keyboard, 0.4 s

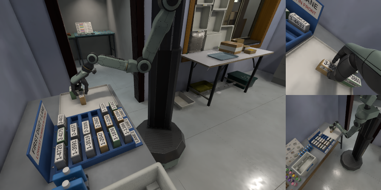R -441 507 827, -1 100 -1, -92 -1 -39, 22, tips 19 27 149, 20 84 150, 8 52 89, -13 48 80. Base. Camera 587, 0 54 84, 100 1 0

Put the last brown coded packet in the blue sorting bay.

> f11 x1
